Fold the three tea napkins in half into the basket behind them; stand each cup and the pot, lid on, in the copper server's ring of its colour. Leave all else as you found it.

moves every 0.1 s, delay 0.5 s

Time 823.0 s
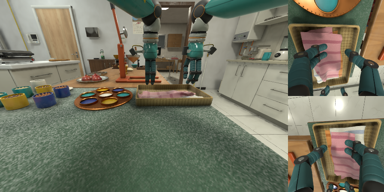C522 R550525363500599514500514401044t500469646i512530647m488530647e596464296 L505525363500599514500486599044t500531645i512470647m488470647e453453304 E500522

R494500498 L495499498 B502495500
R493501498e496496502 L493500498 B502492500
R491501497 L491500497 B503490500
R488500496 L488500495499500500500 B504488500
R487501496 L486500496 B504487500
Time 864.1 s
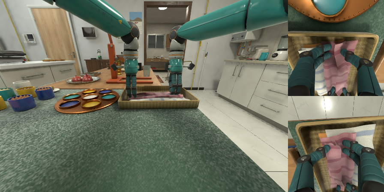C521 R534538362500600495500495400030t500476645i512524647m488524647e575472303 L486538357500600502500498600023t500521646i512481647m488480646e437457305 E500522

L500501504498500500500i500501500
R501502500 L500501504498500500500t500498500m500501500
L500501505497500500500m500503500
Rt500497501 L500502504i500501500
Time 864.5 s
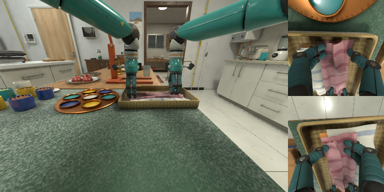C521 R534538363500600494500494400037t500472645i512527647m488527647e574472303 L486538359500600497500503600054t500537645i512466647m488466646e441460305 E500522

L500501503499500501500t500499500m500501500
Rt500498501 Lt500493499i500506499m500505500
Lt500488498i500510498m500509499
Rt500499501 Lt500490498m500508499
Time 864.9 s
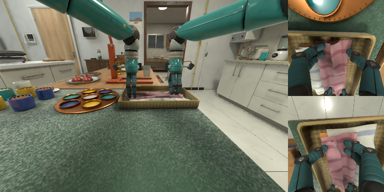C521 R534538363500600495500495400039t500470645i512527647m488527647e574472303 L486538360500600493500507600052t500534645i512466647m488464646e445462305 E500522

Lt500495500i500505500
Li500503501m500503500
Rt500499500 Li500501501
Lt500494499i500506499m500506499
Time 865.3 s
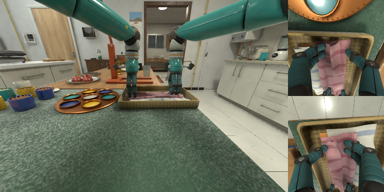C521 R534538363500600495500495400039t500470646i512527647m488527647e574472303 L486539361500600492500508600041t500528644i512471646m488469646e446463305 E500522

L500498500t500483494i500515496m500515497
L500496500501500499500t500472487i500524492m500523493
L500493500503500499500t500473486i500523491m500523491
Rt500500501 L500492499503500500500t500483492i500517494m500517494
L500492499502500500500t500487495i500514496m500513496
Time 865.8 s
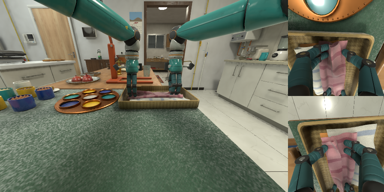C521 R534538363500600495500495400039t500471646i512527647m488527647e574472303 L486539361500600492500508600029t500522644i512477646m488475645e446463305 E500522

L500494499502500500500t500491497i500511497m500510498
L501495497502500500500t500493498i500509497m500507498
Rt500500499 L501496494502500500500t500497500i500505498m500504499
L501497492502500500500t500500501i500503499m500502500
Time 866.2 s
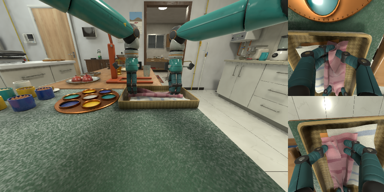C521 R534538363500600495500495400039t500471646i512527647m488527647e574472303 L486536361500600495500505600000t500506639i512489643m488488642e443460305 E500522

L500498491t500502502i500501500m500500501
L501498493t500503502i500500501m500499501e497491499
Re497497501 L501499496t500503502i500499501e498493499
Rt500500501 L500500498500500500500t500503502m500499501
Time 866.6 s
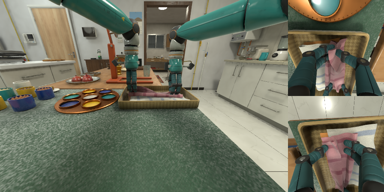C521 R534538363500600495500495400038t500472646i512527647m488527647e574472303 L486533359500600498500502600001t500507641i512490644m488488644e440457305 E500522

Li500499501
Rt500501501 Lm500499501
hold
hold
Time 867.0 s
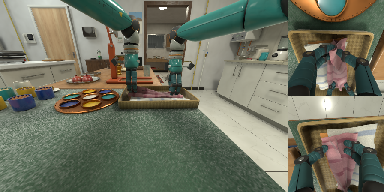C521 R534538363500600495500495400038t500471645i512527647m488527647e574472303 L487532356500600500500500600004t500510643i512489645m488488645e438453304 E500522

L501502500
L501503500499500500500
L500506501498500500500
L500508501498500500500t500501500
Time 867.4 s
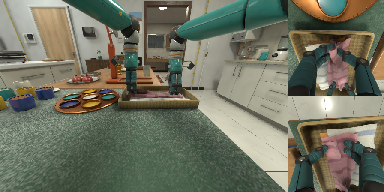C521 R534538363500600495500495400038t500472646i512527647m488527647e574472303 L486533356500600500500500600007t500511645i512488646m488486646e437453304 E500522

L500509500497500500500
L500508500497500500500
L500507501
L499505501499500500500
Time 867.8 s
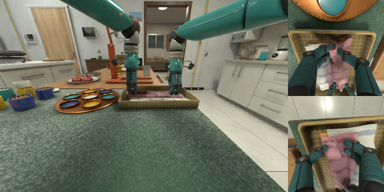C521 R534538363500600495500495400038t500472646i512527647m488527647e574472303 L487534356500600498500502600007t500511645i512488646m488486646e438455304 E500522

hold
Rt500500499 L500501500t500501501
hold
hold
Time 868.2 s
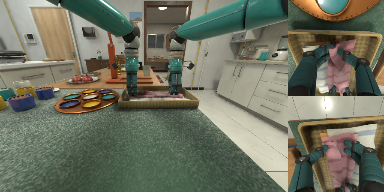C521 R534538363500600495500495400038t500472646i512527647m488527647e574471303 L487537356500600494500506600008t500512645i512488646m488486646e440458305 E500522

hold
Rt500501500 L500502504498500501500t500503501i500498500m500498500
L500502507497500501500t500510501i500492501m500492501
L500502506498500500500t500517501i500485500m500486500
Rt500501501 L500503504t500519501i500484500m500485500
L500502503499500500500t500517501
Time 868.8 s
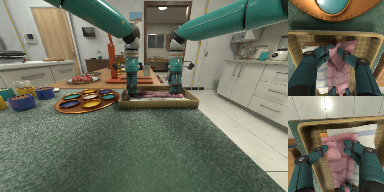C521 R534538363500600495500495400038t500471645i512527647m488527647e574472303 L487538356500600494500506600007t500512645i512488646m488486646e440458305 E500522

L500502503t500514500
L500502503499500500500t500511500
L500502503499500500500
L500502502499500500500
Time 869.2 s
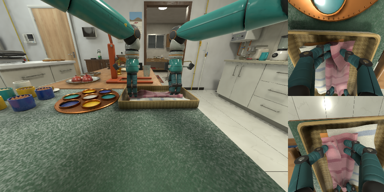C521 R534538363500600495500495400038t500472645i512527647m488527647e574472303 L487538358500600491500509600030t500523645i512476647m488475647e444461305 E500522

Lt500504501
Lt500503501
Lt500502502
hold
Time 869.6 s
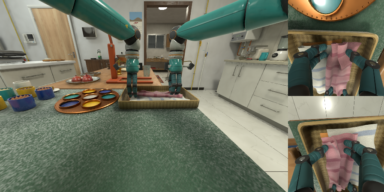C521 R534538363500600495500495400038t500472646i512527647m488527647e574472303 L487538359500599490500510599047t500534644i512470647m488469647e447463305 E500522

R501501500 L500501500t500502502
R501498500 L500498500t500501501
R500494500 L499494500
R500490500 L499489500
R500487500 L500487501501500500500t500498499
R500487500501500500500 L500487501502500500500t500497499
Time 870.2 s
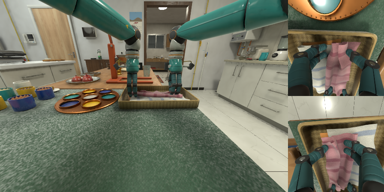C521 R534538363500600495500495400038t500472646i512527647m488527647e574472304 L487538360500599490500510599047t500534646i512470647m488469647e447463305 E500522

R500488500502500500500t500499500 L500488502504500500500
R501489500504500500500 L500490503505500500500
R501490500505500500500 L500492503506500500500
R501492500505500500500e510491498 L500493503507500500500
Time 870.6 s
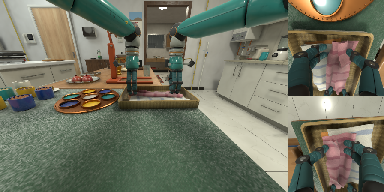C521 R534534363500600494500494400037t500472646i512527647m488527647e575470303 L487534360500600490500510600048t500534646i512470647m488469647e446460305 E500522

R501494500504500500500 L500495502506500500500
R500497500 L500497501503500499500
R500499500501500500500 L500499501501500499500
hold
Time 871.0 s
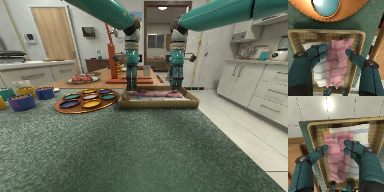C521 R534530363500600500500500400038t500472646i512527647m488527647e579467303 L487529361500600497500503600045t500532645i512470647m488469647e442455304 E500522

hold
hold
R500501500t500506500i500495500m500494500 L500501500t500492500i500508500m500509500
R501502500499500500500 L500502500t500488500i500512500m500512500
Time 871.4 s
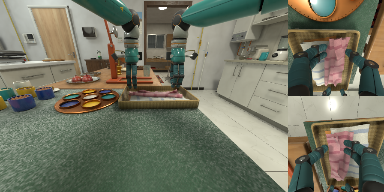C521 R535528363500600504500504400038t500472646i512527647m488527647e581465302 L486528362500600503500497600045t500532645i512470647m488469647e440452304 E500522

R501503500498500500500t500506500i500495500m500494500 L500503499498500501500t500488500i500512500m500512500
R501504500498500500500t500506500i500495500m500494500 L500504499497500501500t500497500i500501500m500501500
R502504500498500500500i500495500m500495500 L500505500497500500500t500491497i500507498m500508498
R502504499497500500500t500504499i500497499m500497499 L499505500t500497500i500504500m500504500
R502503499497500500500t500512495i500491497m500491497 L500505500498500500500t500492497i500507498m500507498
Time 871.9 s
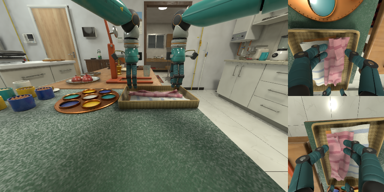C521 R535528363500600503500503400031t500476646i512524647m488524647e581465302 L487528362501600503500497600033t500526645i512475647m488475647e440453304 E500522

R501503500498500500500t500501500i500498500m500499500 L500504500497500500500t500482492i500515494m500514494
R501503500499500500500t500498501i500500501 L500503499t500499500i500501500m500502500
R501502500499500500500 L500502500499500500500t500493498i500507498m500507498
Lt500510505i500493503m500493503
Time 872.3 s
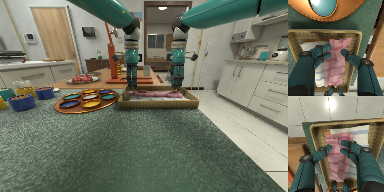C521 R535530363500600500500500400020t500481646i512519647m488518647e579466302 L486530361500600499500501600016t500517644i512483646m488483646e442455304 E500522

L500500500i500495503
R500500500 Li500494503m500494503
hold
Lt500501501
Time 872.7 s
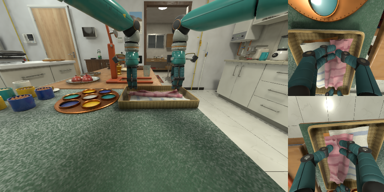C521 R536531362500600497500497400016t500483645i512516646m488516647e578467303 L486531361500600496500504600002t500509642i512490644m488490644e443457305 E500522

R500502500 L500502500
R500505500 L500504500
R500508500 L500507500501500500500
R500511500 L500510500
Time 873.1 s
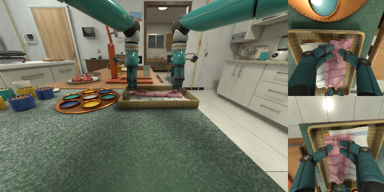C521 R536531362500600497500497400017t500482645i512517647m488516647e578467303 L486531361500600496500504600013t500516645i512485647m488485647e443457305 E500522

R500513500 L500511499501500500500
R500512500 L500511499
R500509500 L500508500
R500506500 L500505500
L500502500501500500500
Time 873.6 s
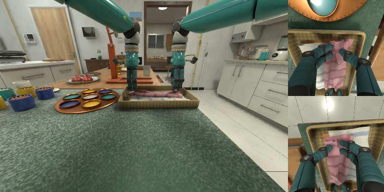C521 R536533363500600497500497400017t500482645i512517647m488516647e578469303 L486533361500600497500503600014t500516646i512485647m488485647e443458305 E500522

L500501500
hold
hold
Rt500505500i500495500m500495500 Lt500495500i500505500m500506500
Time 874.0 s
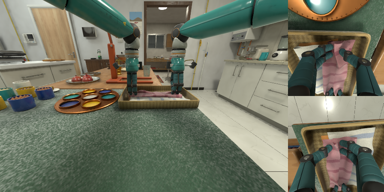C521 R536538362500600497500497400017t500482645i512517647m488516647e578471303 L486537361500600498500502600014t500516646i512486647m488485647e443460305 E500522

hold
Rt500505500i500495500m500495500 Lt500494500i500505500m500506500
Rt500505500i500495500m500495500 Lt500494500i500506500m500506500
Rt500505500i500495500m500495500 Lt500494500i500506500m500507500
Rt500505500i500495500m500495500 Lt500494499i500506499m500507499
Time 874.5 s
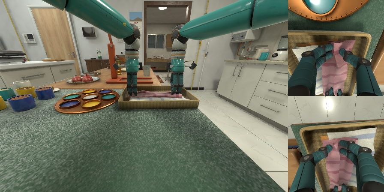C521 R536538362500600497500497400015t500483645i512516647m488516647e578471303 L486538361500600499500501600012t500515646i512486647m488486647e443460305 E500522

Rt500505500i500494500m500494500 Lt500494499i500507499m500508499
Rt500505500i500494500m500494500 Lt500493499i500507499
R500501500t500506499i500494499m500493499 Lt500498499i500507499
Rt500502499i500493499m500493499 Lt500492496i500506497m500508496
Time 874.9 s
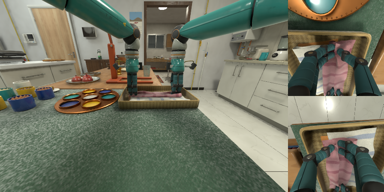C521 R536538362500600497500497400003t500489646i512510647m488510647e578471303 L486538361500600499500501600000t500509646i512491647m488492648e443460305 E500522

Rt500516493i500489495m500487494 Lt500479488i500515492m500519491
Rt500528484i500480489m500478488 Lt500468479i500523486m500527484
Rt500536475i500473483m500471482 Lt500469477i500523485m500526483
Lt500472479i500522486m500522485
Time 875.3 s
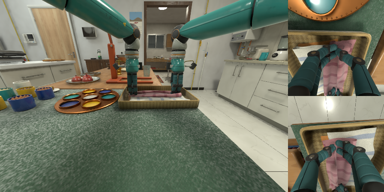C521 R536538362500600497500497400000t500491647i512506648m488507648e578471303 L486537361500600499500501600000t500506647i512497647m488495648e443460305 E500522

Ri500474484 Lt500476482m500519488
Rm500474484 Lt500482486i500515491m500514491
hold
Lt500482486i500515491m500515491
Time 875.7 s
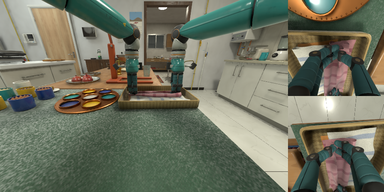C521 R536538362500600497500497400000t500494646i512503647m488504647e578471303 L486538361500600499500501600000t500497642i512503644m488505644e443460305 E500522

Lt500483487i500516490
Lt500483488
Lm500515490
hold
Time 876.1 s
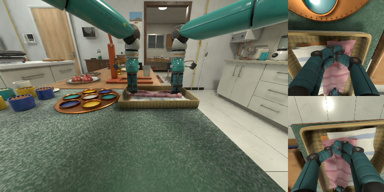C521 R536538362500600497500497400000t500494646i512503646m488503647e578471303 L486538361500600499500501600000t500491638i512507642m488509641e443460305 E500522

hold
R500500500 L500499500
R500498500 L500497500
R499495500501500500500 L500494500
R499493499 L500492499501500500500
R499492499502500500500 L500491499i500516490
R499492499 L499492499
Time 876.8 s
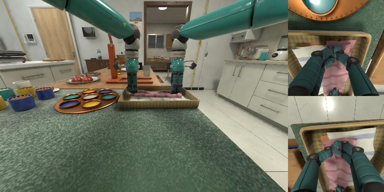C521 R536538362500600497500497400000t500494646i512503646m488503647e578471303 L486538361500600499500501600000t500490639i512507642m488509642e443460305 E500522

R499494500501500500500 L500494499
R499496500 L500496500
L500498500
Lt500514507i500489505m500489505
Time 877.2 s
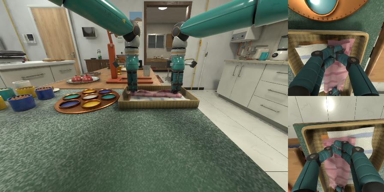C521 R535535362500600499500499400000t500495645i512503646m488503647e579469302 L486534361500600500500500600000t500489639i512507642m488509642e441457305 E500522

Lt500516507i500488505m500487505
L500500500501500500500t500514506
Lt500513505
hold
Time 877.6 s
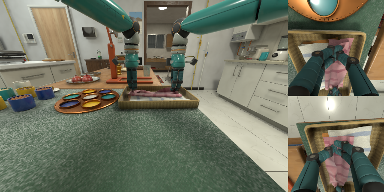C521 R535534362500600500500500400000t500495645i512503646m488503647e580468302 L486532361500600500500500600000t500490639i512508642m488509642e441456305 E500522

Lm500490504
Li500491504
Lt500513505i500490504
Lm500489504
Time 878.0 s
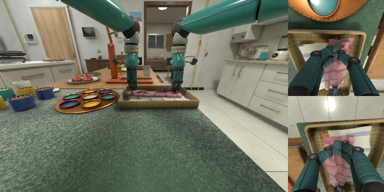C521 R535533362500600500500500400000t500495645i512503646m488503647e580468302 L486532361500600500500500600000t500493639i512504643m488505643e441456304 E500522

hold
Lt500513506
Lt500513506i500489505m500488505
Lt500514506
Lt500514505
Li500488505
Lm500487506
hold
Lt500514505
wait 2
Lt500514505
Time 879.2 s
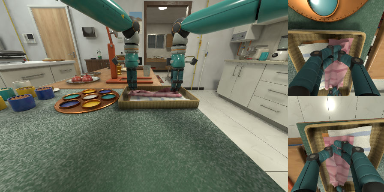C521 R535534362500600500500500400000t500495645i512503646m488503647e580468302 L486532361500600500500500600000t500495638i512506643m488507642e441456304 E500522

hold
Lt500514505
hold
Lt500513505
hold
Lt500513504i500486506
Lm500486506
hold
Lt500512504i500487506m500486506
Lm500486507
Lt500512504
Lt500511503
Lt500515504i500481508m500480508
L500499501t500525505i500475508m500472508
Lt500531505i500463508m500467508
Lt500533506m500469507
Lt500530507i500465509
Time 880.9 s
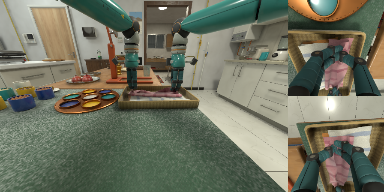C521 R535534362500600500500500400000t500495645i512503646m488503647e580468302 L486532361500600500500500600000t500498636i512508641m488510641e441456304 E500522

Li500473507
Lt500506501i500491501m500486502
Lt500499500i500498499m500492500
Lt500498501m500496499
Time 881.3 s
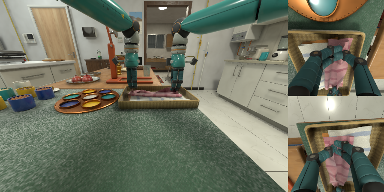C521 R535534362500600500500500400000t500495645i512503646m488503647e580468302 L486532361500600500500500600000t500507635i512498642m488505640e441456304 E500522

Lt500498502
Li500501499
Lt500498501
Lt500498501m500501500
